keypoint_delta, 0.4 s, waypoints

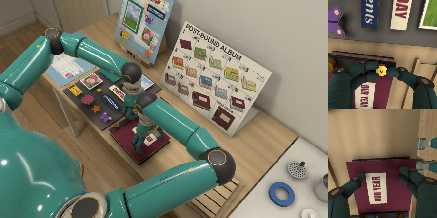R -51 914 556, -1 100 0, -75 -1 -66, 75, tips 0 -47 146, 12 45 147, -12 46 147. L -106 925 699, 0 100 0, 70 0 72, 12, tips 0 16 129, 12 -13 130, -12 -13 130. Base. Camera 963, 0 79 62, 100 -1 0

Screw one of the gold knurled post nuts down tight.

R500508499500499499507501505t500500500i500499501m500499500 L501499500496500481502500517t500487493i500512494m500511494 B501501500
